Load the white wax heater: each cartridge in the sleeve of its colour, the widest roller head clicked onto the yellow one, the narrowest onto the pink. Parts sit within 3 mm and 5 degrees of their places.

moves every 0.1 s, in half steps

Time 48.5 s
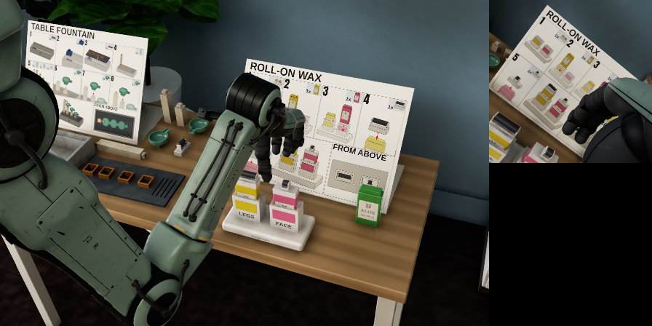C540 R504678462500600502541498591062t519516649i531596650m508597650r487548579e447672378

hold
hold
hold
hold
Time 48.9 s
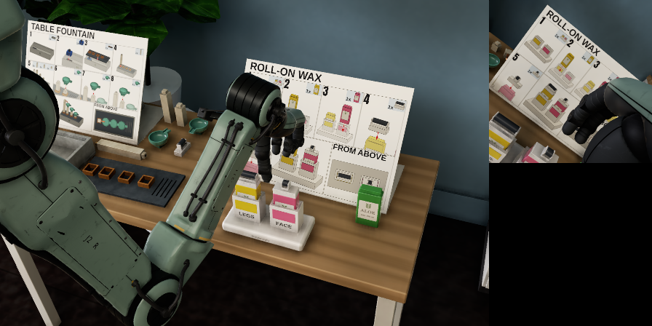C540 R504678462500600502541498591062t519516649i531596650m508597650r487548579e447672378

hold
hold
hold
hold
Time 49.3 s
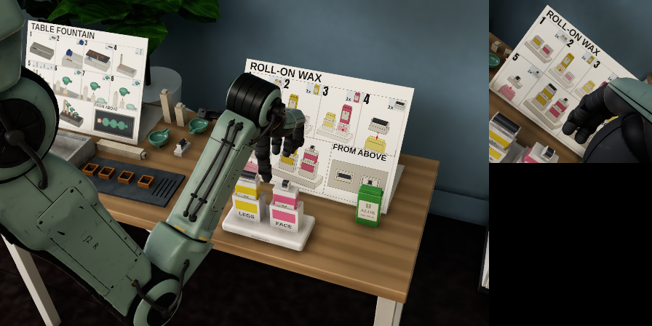C540 R504678462500600502541498591062t519516649i531596650m508597650r487548579e447672378

done
